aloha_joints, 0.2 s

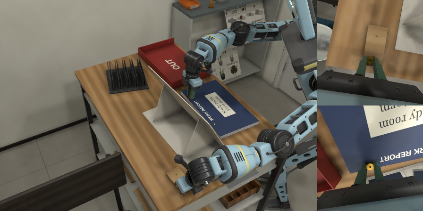R joints 125 -9 -101 43 -80 84 -160, 615 48 42, 0 0 -100, -52 85 0, 20. L joints 101 45 -26 29 60 -95 99, 615 580 27, 19 -29 -94, -81 -58 1, 20. Torso joints 334. Base. Camera 645 1238 1020, 8 -74 -66, -99 -11 0
[1.762, 0.785, -0.446, 0.504, 1.051, -1.664, 1.736, 0.18, 2.180, -0.153, -1.766, 0.757, -1.389, 1.468, -2.792, 0.18, 0.334, 0.000, 0.000, 0.000]

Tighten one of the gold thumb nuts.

[1.773, 0.775, -0.453, 0.471, 1.043, -1.659, 1.723, 0.00, 2.179, -0.158, -1.766, 0.747, -1.389, 1.470, -2.797, 0.00, 0.333, 0.000, 0.000, 0.000]
